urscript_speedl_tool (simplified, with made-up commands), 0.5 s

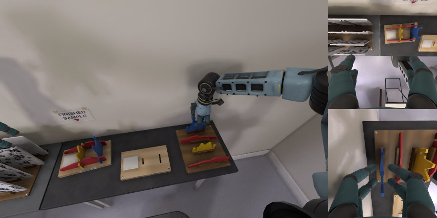R 169 531 403, 0 100 0, 17 0 -98, 24, tips 19 -20 131, 19 20 131, -19 20 131, -19 -20 131. L -472 315 171, 0 100 0, 99 0 17, 112, tips 19 66 131, 19 -66 131, -19 -66 131, -19 66 131. Base. Head -10 48. Camera 631, 0 74 67, 100 0 0

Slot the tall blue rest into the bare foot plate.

right: speedl(in_tool([0.001, 0.001, -0.001, 0.00, 0.00, 0.00]), a=5)
right: rq_move(204)
right: set_thumb([0.000, 0.003, -0.001])
right: set_index([0.000, -0.005, -0.002])
right: set_middle([0.000, -0.005, -0.002])
right: set_ring([0.000, 0.005, -0.002])
left: speedl(in_tool([0.000, 0.000, 0.000, 0.00, 0.00, 0.00]), a=5)
left: rq_move(0)
left: set_thumb([0.000, 0.000, 0.000])
left: set_index([0.000, 0.000, 0.000])
left: set_middle([0.000, 0.000, 0.000])
left: set_ring([0.000, 0.000, 0.000])
set_base([0.000, 0.000, 0.000])
set_head([0.00, 0.00])
